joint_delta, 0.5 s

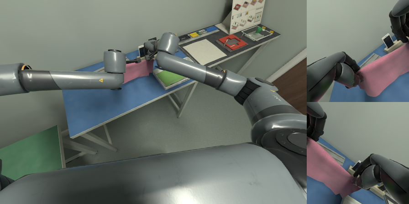R joints 46 44 -54 103 26 -55 50, 664 -55 155, 24 9 -97, 91 33 25, 0, tips 21 38 124, 24 54 123, 6 49 119, -13 57 121. L joints 76 58 -92 119 28 -83 112, 600 116 156, 23 8 -97, -91 -33 -24, 0, tips 20 -39 123, 24 -55 123, 6 -49 120, -13 -57 121. Torso joints 653. Base. Camera 117 -9 591, 50 -7 -86, -13 -99 0

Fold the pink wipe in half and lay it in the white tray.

R441635560474601661393500t501505498i499495498m500500500r500500500 L550250500301514436526500t501495499i499505498m500501500r500500500 B500500500
